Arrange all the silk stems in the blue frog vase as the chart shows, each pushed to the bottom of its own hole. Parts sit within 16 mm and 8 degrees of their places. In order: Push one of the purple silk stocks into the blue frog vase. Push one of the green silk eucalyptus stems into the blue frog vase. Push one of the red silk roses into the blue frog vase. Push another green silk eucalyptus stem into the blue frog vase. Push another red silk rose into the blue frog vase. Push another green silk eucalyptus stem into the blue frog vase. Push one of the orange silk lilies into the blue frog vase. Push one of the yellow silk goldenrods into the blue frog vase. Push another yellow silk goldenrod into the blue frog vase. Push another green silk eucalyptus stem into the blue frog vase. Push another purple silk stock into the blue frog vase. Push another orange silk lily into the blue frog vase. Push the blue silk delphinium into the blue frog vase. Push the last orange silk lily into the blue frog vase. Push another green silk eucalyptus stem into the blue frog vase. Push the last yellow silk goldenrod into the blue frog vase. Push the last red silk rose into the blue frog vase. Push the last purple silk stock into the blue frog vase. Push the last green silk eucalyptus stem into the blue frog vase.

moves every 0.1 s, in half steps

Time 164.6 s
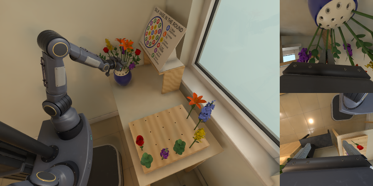C551 R459605222500600500480500598110e384565232 L461661456551550570434471569005e405570373

L498500500
L496502500
L496506500
L496508500
L496508500
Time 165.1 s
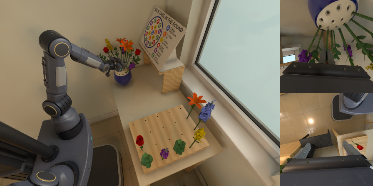C551 R459605222500600500480500598110e384565232 L461662456551550570434471569005e406571374

L494510502
L494514502
L494520504
L492524504
L492524504
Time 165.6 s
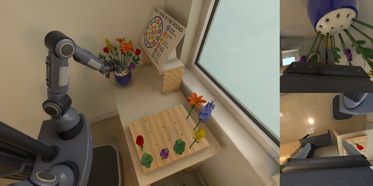C551 R459605222500600500480500598110e384565232 L459668457551550570434471569005e409573376

L492526506
L492524506
L492520504
L494516502
L496510502
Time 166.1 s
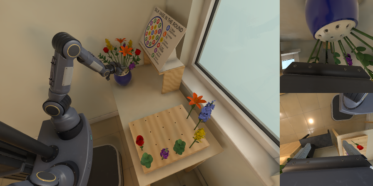C551 R459605222500600500480500598110e384565232 L458674458551550570434471569005e413577380

L498506502
hold
L496502500
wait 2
L498500500498500500516
hold
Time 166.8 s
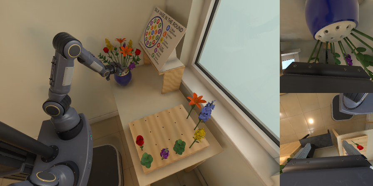C551 R459605222500600500480500598110e384565232 L458674458551550570434471569005e414577381

hold
hold
hold
L496498500
L492494494
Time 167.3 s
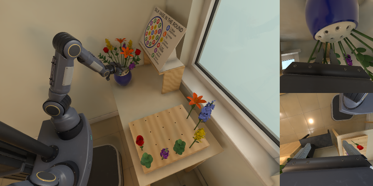C551 R459605222500600500480500598110e384565232 L458674458551550570434471569021e414577381

L485494485
L481492477
L484492471
L498494462498504500500
L517498451498508498500
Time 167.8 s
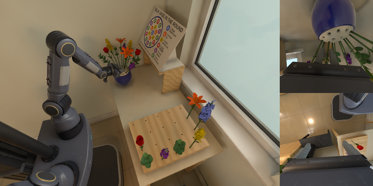C551 R459605222500600500480500598110e384565232 L456673450553550568435472571021e410574378

L537504436496510498500
L554508425494514500500
L564508419494516498500
L568508422494516498500e528504463
L574510420492516498500
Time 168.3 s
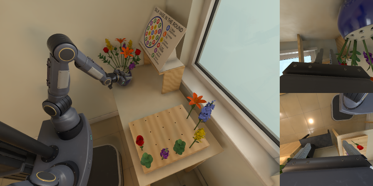C551 R459605222500600500480500598110e384565232 L472675430562553558445477580021e414573370

L576512420492516498500
L574512424494516498500
L574512424494516498500
L574510426494516498500
L574512428494516498500
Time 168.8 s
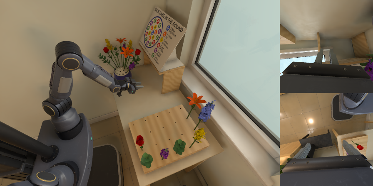C551 R459605222500600500480500598110e384565232 L493679409571555545457483589021e422577361

L574514426494516498500
L574514426494516498500
L574512426494516498500
L576512426494516496500
L576514426494514496500
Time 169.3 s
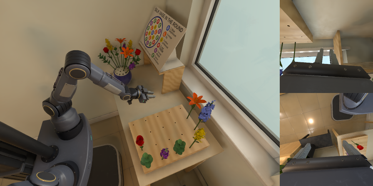C551 R459605222500600500480500598110e384565232 L514683389578555532470488595021e431583354

L574514426496514498500
L572514424496516498500
L574514424494516496500
L572514426494514496500
L570514428496514496500
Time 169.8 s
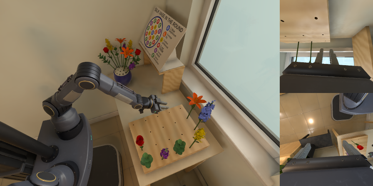C551 R459605222500600500480500598110e384565232 L535687368582554519482493598021e440592347

L572514424496514496500
L570512426494514498500
L568512424494514498500
L568512426496514496500
L564512429496512496500
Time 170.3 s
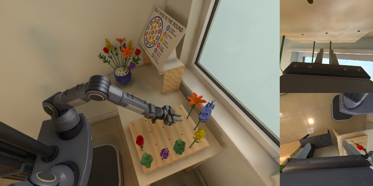C551 R459605221500600500480500598110e384565232 L554691347585552506495497600021e448604341

L557510439496510496500
L547508448496508496500
L534506462498506498500
L521502475498504498500
L513500487498504498500
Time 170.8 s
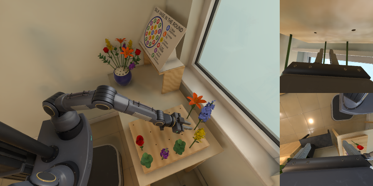C551 R459605221500600500480500598110e384565233 L565694335587550500501500600021e452615337

L506500494
hold
hold
hold
L502502504
L510508503
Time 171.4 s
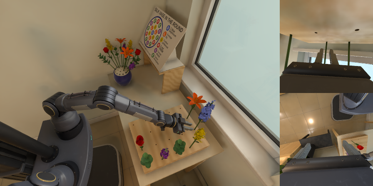C551 R459605221500600500480500598110e384565232 L566694335587550499501500600021e453617337

L524512503
L534514504
L534510502
L526506499500500500479
L518502501
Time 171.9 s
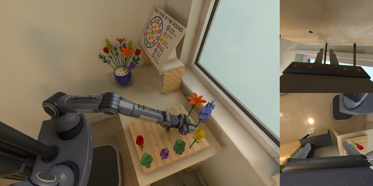C551 R459605221500600500480500598110e384565233 L575698335586550499501500600020e456627337

L510500501
L504498502
hold
L500498502
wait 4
L500496502
L500488502
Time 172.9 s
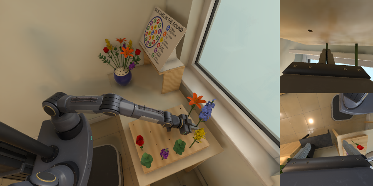C551 R459605221500600500480500598110e384565232 L576698335586551499501500600005e457630337

L500476502
L500452502
L500436502
L500430502
L496436504
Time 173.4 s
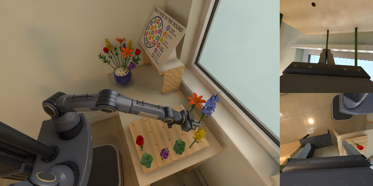C551 R459605221500600500480500598110e384565232 L576684335586551499501500600005e455622337

L484442501504496496500
L466450498506492498500
L440452503510488499500
L419456514514484499500
L408460527512482497500
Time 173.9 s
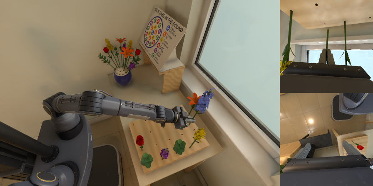C551 R459605221500600500480500598110e384565232 L562672336587548511492492599005e444607324

L402462539510480495500
L403468549510480495500
L405470553508480496500
L407474559506480496500
L408476563506482494500
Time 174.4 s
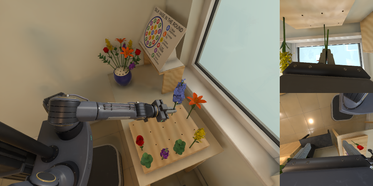C551 R459605221500600500480500598110e384565232 L536664350586543529475486596005e428596309

L410478567504482494500
L414480569502482494500
L414482571502482494500
L418482572500484494500
L420482574500484494500
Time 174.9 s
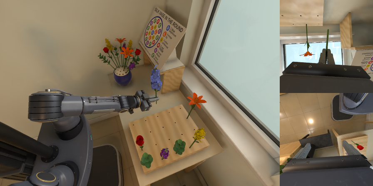C551 R459605221500600500480500598110e384565232 L514659369582537543459486590005e417587308

L422484576500484496500
L422484578498484496500
L424486580498484494500
L421486582498484494500
L423486582498484494500e488472543
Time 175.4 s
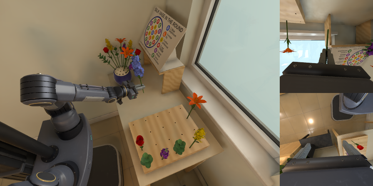C551 R459605221500600500480500598110e384565232 L493655390577534554446489584005e412578318

L426486580496484494500e487472547
L425486582496484496500e485472557
L429488582496486496500e485472563
L427490584496486496500e484474569
L429492584496484496500e480476571
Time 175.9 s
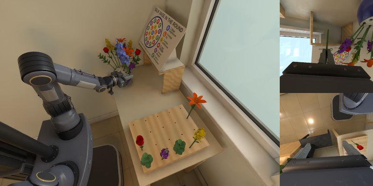C551 R459605222500600500480500598110e384565232 L474652412570533563435495576005e408570335

L429492584496484496500e476480571
L429492586496484496500e472482573
L431496584496484498500
L433498587494484500500
L437500589494484502500
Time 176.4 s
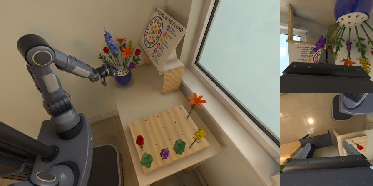C551 R459605222500600500480500598110e384565232 L456651435561535571424499565005e400566354

L441508593492484504500
L451514592490484505500
L469518584490488507500
L488522577490490507500
L503522564490494507500
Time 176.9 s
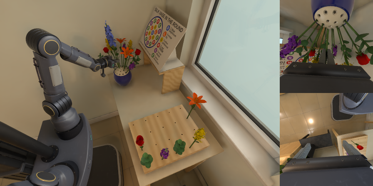C551 R459605222500600500480500598110e384565232 L448656459550545574417500556005e398567371

L512518545490498507500
L510510529
L507506516496500502500
L504502506
hold
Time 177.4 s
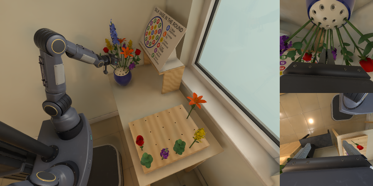C551 R459605222500600500480500598110e384565232 L450659465548550572417500556005e401570377

hold
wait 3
L500498496
hold
hold
hold
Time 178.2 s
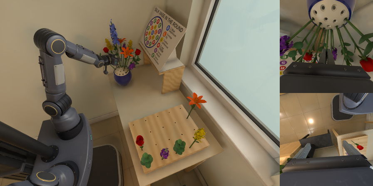C551 R459605222500600500480500598110e384565232 L450659464549550572417500556005e401570376

L498502500
L498506498
L498510498
L498510500
L498512500
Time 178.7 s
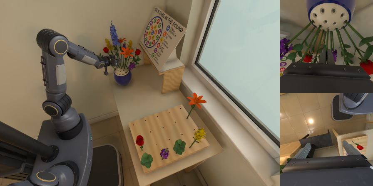C551 R459605222500600500480500598110e384565232 L450661464548550572417500556005e403571377

L498514498
L498520498
L498524500
L500528500
L500526500
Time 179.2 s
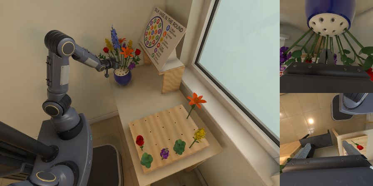C551 R459605222500600500480500598110e384565232 L450668464548550572417500556005e408573379

L500524500
L498522500
L498518500e524514501
L500512500e520510499
L500506500e512506501
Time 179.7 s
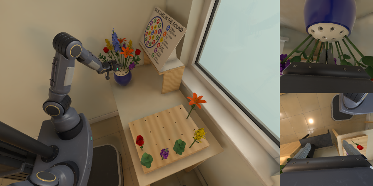C551 R459605222500600500480500598110e384565232 L450672464548550572417500556005e414577381

L500504500e506504502
Le504502502
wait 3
L500502500500500500516
hold
L498500500
hold
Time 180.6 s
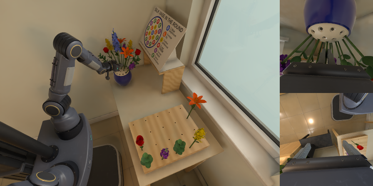C551 R459605222500600500480500598110e384565232 L450673464548550572417500556014e414577381

hold
L498498498
L492498492
L487496483
L483492473
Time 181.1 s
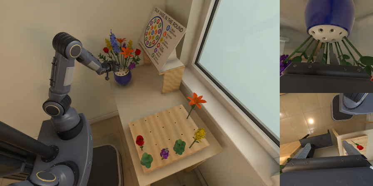C551 R459605222500600500480500598110e384565232 L449672463548550572417500556021e414576380

L484492461500502500500
L499494450500506500500
L519498439498510500500
L544504430498516500500
L560508423498520500500
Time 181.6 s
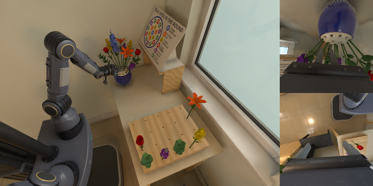C551 R459605222500600500480500598110e384565232 L452672448554551568421500562021e411573374

L570512420498522500500
L576512424498522500500e532508466
L576514428498522502500
L580516426498522502500
L580516428498522500500
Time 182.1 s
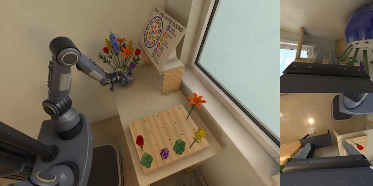C551 R459605222500600500480500598110e384565232 L473676427565552555436501577021e419575365

L580514430500522500500
L580514432500522500500
L582516430498522500500
L578516432498520500500
L580516432500520500500e534526470
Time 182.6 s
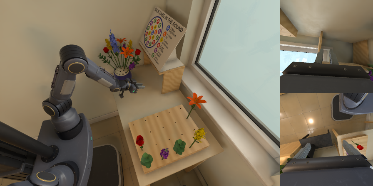C551 R459605222500600500480500598110e384565232 L496680409575553540452501588021e427580358

L582516432500520500500e534528472
L582516430500522500500e533528478
L580514432500520498500
L576514434500520498500
L580514432500520498500
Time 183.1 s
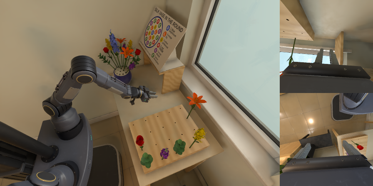C551 R459605222500600500480500598110e384565232 L518685390581552525469501595021e436588351

L578516434500518498500
L578516432500518498500
L576514432502518500500
L576514432502518498500
L574514434500516498500
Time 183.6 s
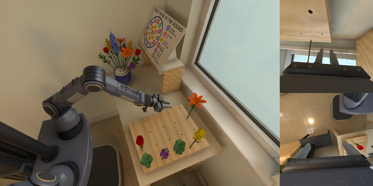C551 R459605222500600500480500598110e384565232 L540690371585551512486500599021e445598348

L569514440500514498500
L561512445500512498500
L549508455500510498500
L536506466500508498500
L523504477
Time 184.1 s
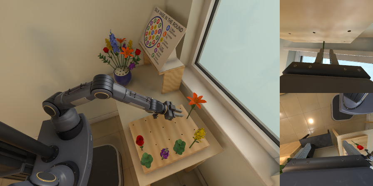C551 R459605221500600500480500598110e384565232 L556693357586550503497500600021e451609346

L515502487500502500500
L506498494500502498500
hold
hold
hold
L498498500
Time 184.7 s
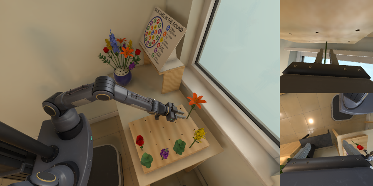C551 R459605222500600500480500598110e384565232 L559694355587550502498500600021e451610346

hold
L500500500
L506504500
L516510503
L528514504
L534514502
